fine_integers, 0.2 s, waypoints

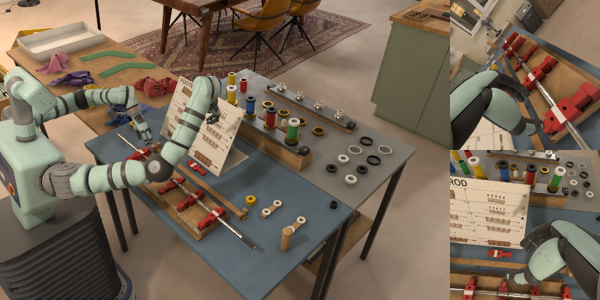R 558 -343 322, -23 59 -77, 82 -31 -48, 42, tips 12 12 104, 18 67 105, 3 67 105. L 461 -63 114, 2 0 -100, 0 100 0, 43, tips 13 -12 104, 18 -67 105, 3 -67 105. Base. Camera -146 -1202 1089, 53 56 -64, 73 -69 0
55821,-34295,32194,-21112,-12626,-1522,4246,1246,1168,10447,1775,6689,10547,296,6657,10514,46055,-6262,11365,-62,31261,54,4262,1260,-1154,10437,1763,-6697,10536,327,-6656,10491,0,0,0

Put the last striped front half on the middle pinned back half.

56420,-34478,31884,-21107,-12594,-1486,4280,1259,1181,10445,1772,6704,10547,299,6663,10509,46525,-6411,11157,-47,31300,72,4287,1274,-1129,10437,1756,-6644,10530,333,-6632,10484,4524,-1108,17
